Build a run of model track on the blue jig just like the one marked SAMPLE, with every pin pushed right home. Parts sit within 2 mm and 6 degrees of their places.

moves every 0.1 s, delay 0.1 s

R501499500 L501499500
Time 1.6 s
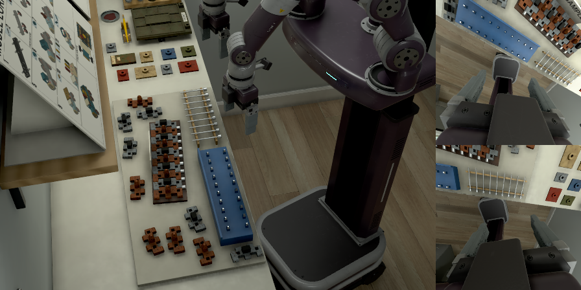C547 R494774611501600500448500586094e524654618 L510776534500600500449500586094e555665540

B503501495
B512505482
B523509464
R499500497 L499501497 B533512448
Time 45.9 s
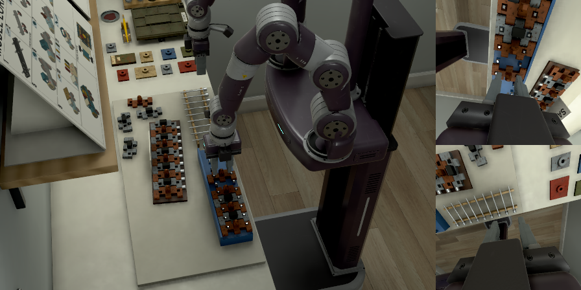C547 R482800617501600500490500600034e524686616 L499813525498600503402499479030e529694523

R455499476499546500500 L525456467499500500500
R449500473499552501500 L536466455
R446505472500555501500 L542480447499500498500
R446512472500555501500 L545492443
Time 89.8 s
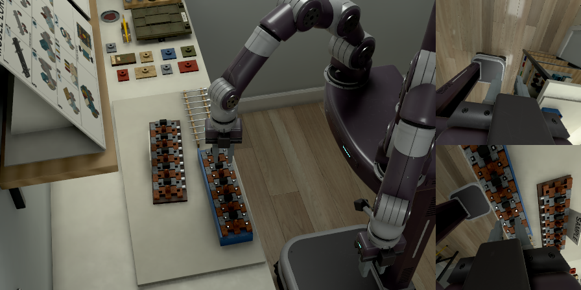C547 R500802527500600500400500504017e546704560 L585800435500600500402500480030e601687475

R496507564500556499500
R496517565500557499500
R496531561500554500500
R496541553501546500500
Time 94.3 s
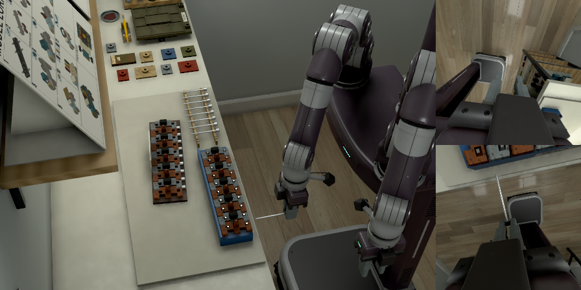C547 R544823494500600501479499598011e564715536 L584800435500600500402500480030e601687475

hold
hold
hold
hold
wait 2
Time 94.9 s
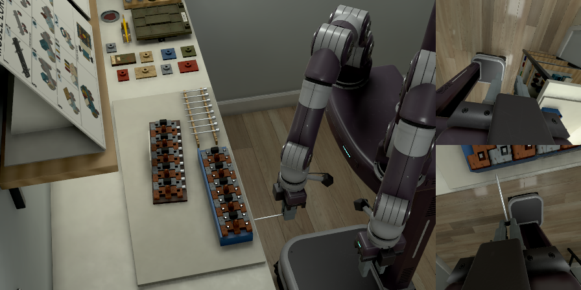C547 R544824493500600500479500598011e564715536 L584800435500600500402500480030e601687475

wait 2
R500500501500501500500
R497500501
R493500500500501500500
R491499500
R491499500
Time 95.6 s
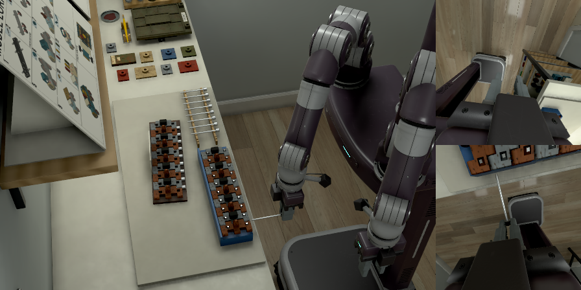C547 R542824493500600501480499598011e563716536 L584800435500600500402500480030e601687475

R495499500
hold
hold
hold
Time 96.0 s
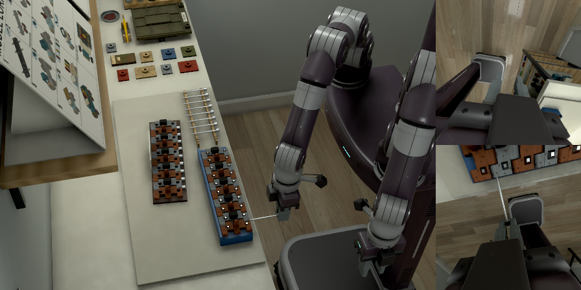C547 R540824492500600500480500598011e562717536 L584800435500600500402500480030e601687475

hold
R496499500
R491499499
R484499498
R477499496
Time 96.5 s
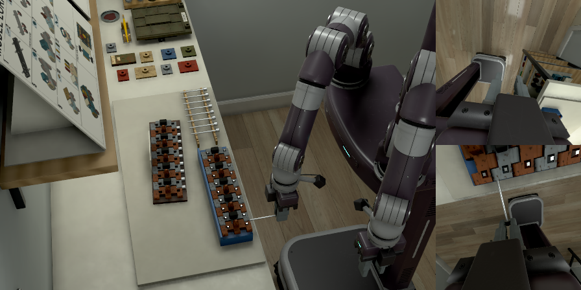C547 R538824492500600501480499598011e561717536 L584800435500600500402500480030e601687475

R472499496
R472499495
R474499496
R478499497
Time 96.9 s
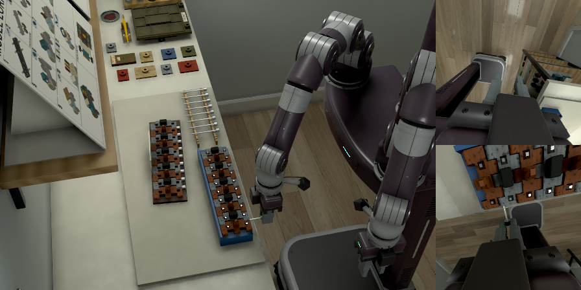C547 R528824490501600500480500598011e555721535 L584800435500600500402500480030e601687475

R486499498
R493499499
R498499500
R498499500500500501510
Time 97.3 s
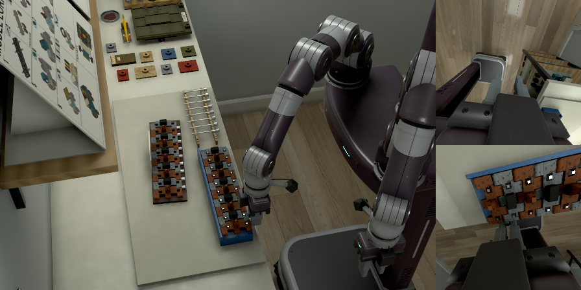C547 R521824489501600501480499598011e552725535 L584800435500600500402500480030e601687475

R498499500500500501507
hold
hold
R499498501
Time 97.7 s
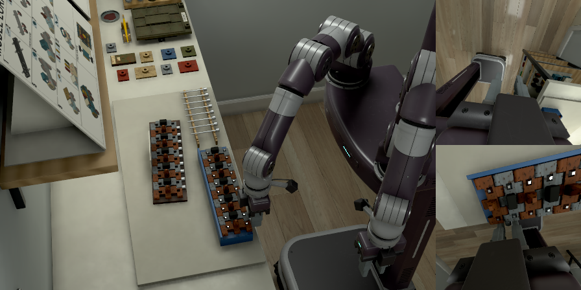C547 R521824488500600501479499598018e552725534 L585800435500600500402500480030e601687475

R503491502
R506482504
R506474511
R503472522
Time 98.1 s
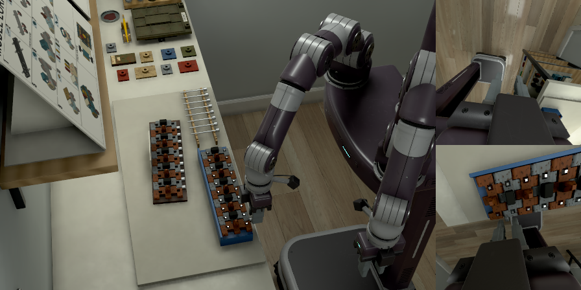C547 R522819489500600501480499598018e553722536 L584800435500600500402500480030e601687475

R495480538
R488491553500500500500
R484498563
R482499568
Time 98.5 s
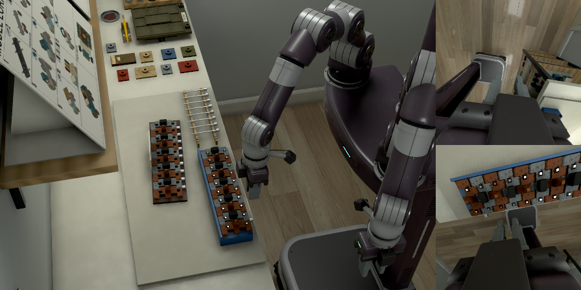C547 R519813506499600500480500598018e553711545 L584800435500600500402500480030e601687475

R482500570
R482500571
R482500571
R482499570
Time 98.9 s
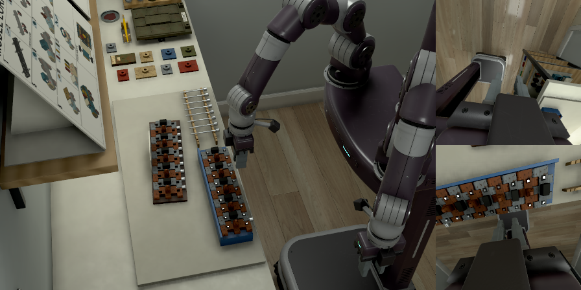C547 R511813533500600499480501598018e549704560 L584800435500600500402500480030e601687475

R482500571
R482502570502499500500
R484511565
R486520557
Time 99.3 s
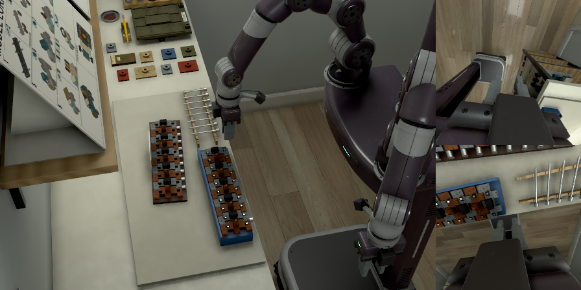C547 R503813561500600499479501598018e545702575 L584800435500600500402500480030e601688474

R490523541501500501500
R494521525
R498513512
hold
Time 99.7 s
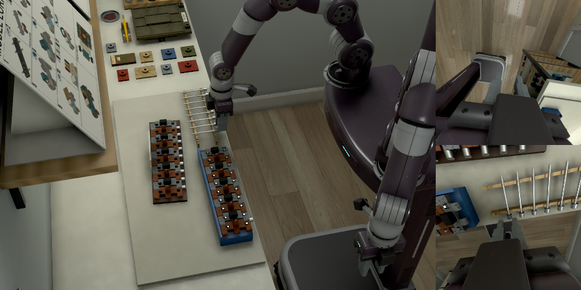C547 R499822576500600499479501598018e538707583 L584800435500600500402500480030e601687475

hold
hold
hold
hold
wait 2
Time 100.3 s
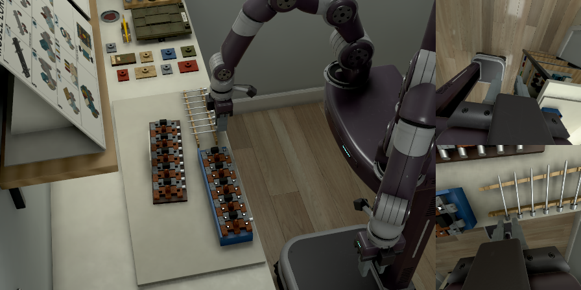C547 R499823576500600500479500598018e537707583 L584800435500600500402500480030e601687475

hold
R501499500
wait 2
R500499500
hold
R501500500
R502502501
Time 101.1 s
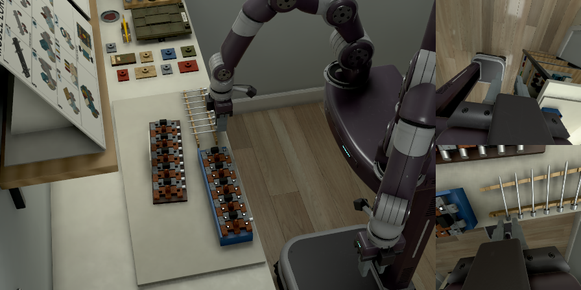C547 R499823576500600500479500598018e537707583 L584800435500600500402500480030e601687475

R502504502
R501509502
R500513501
R501509500
